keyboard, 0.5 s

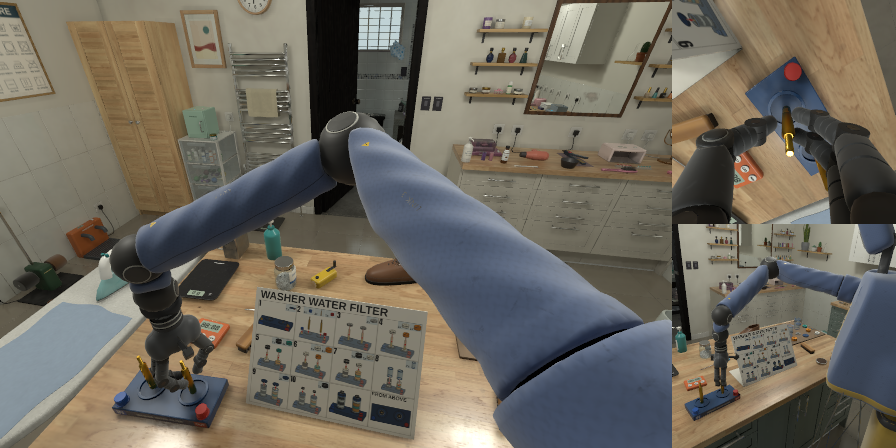R -359 691 454, -1 100 0, -72 0 -70, 17, tips 0 -20 176, 15 19 178, -15 19 178. Base. Camera 799, 0 51 86, 100 0 0

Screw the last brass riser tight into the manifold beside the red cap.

> a4 w1 q55
